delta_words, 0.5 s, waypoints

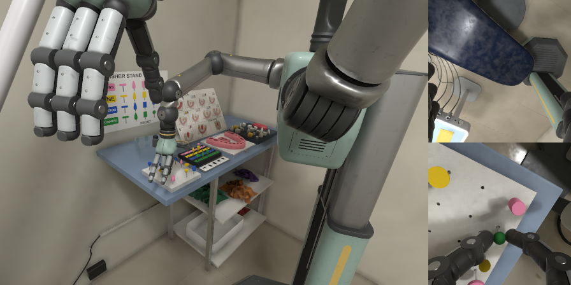R -154 465 773, 0 99 -11, -17 -11 -98, 11, tips 0 -15 145, 23 103 129, 0 13 147, -23 103 129. L -96 63 247, 0 100 0, 25 0 97, 126, tips 0 76 145, 23 -74 147, 0 -74 147, -23 -74 147. Base. Camera 520, 3 39 92, 100 -7 0

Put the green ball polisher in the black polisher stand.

R right 1 up 36 away 3 close 11t500506498i500489509m500491496r500489510 L right 0 tipaway 0 B500500500
